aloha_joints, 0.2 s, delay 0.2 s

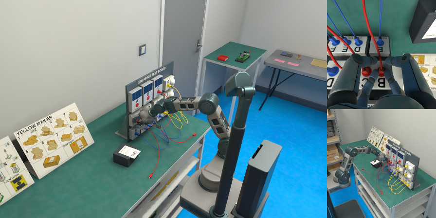R joints 87 -102 26 91 10 21 -39, 651 -64 179, 68 2 -74, 50 72 48, 31, tips 0 -28 157, 28 0 158, 0 22 157, -22 0 157. Torso joints 584. Base. Camera -319 1044 1214, 49 -69 -53, -80 -60 4
[1.520, -1.784, 0.451, 1.584, 0.169, 0.373, -0.677, 0.19, 0.000, -0.028, 0.157, 0.028, 0.000, 0.158, 0.000, 0.022, 0.157, -0.022, 0.000, 0.157, 0.584, 0.000, 0.000, 0.000]

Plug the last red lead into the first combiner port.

[1.606, -1.886, 0.422, 1.697, 0.200, 0.151, -0.651, 0.24, 0.000, -0.029, 0.157, 0.028, 0.000, 0.158, 0.000, 0.029, 0.160, -0.028, 0.000, 0.160, 0.584, 0.000, 0.000, 0.000]
